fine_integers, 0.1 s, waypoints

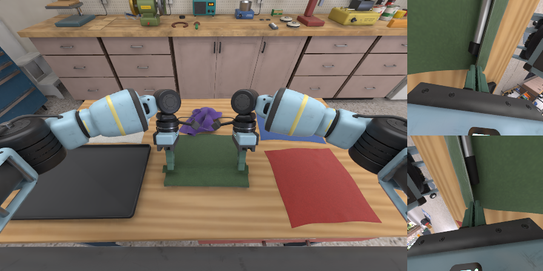R 435 -122 904, -52 0 -85, 85 -1 -52, 2. L 438 108 902, -52 0 -85, -85 0 52, 3. Base. Head 0 49. Camera 169 0 1357, 66 0 -75, 0 -100 0
43491,-12202,90421,-19188,-19076,5361,243,43806,10796,90212,19078,-19127,-5343,281,0,0,0,-12,8491

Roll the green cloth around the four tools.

43498,-12377,90245,-19238,-19139,5351,0,43847,10834,89932,19139,-19184,-5322,584,2,15,0,-5,8487
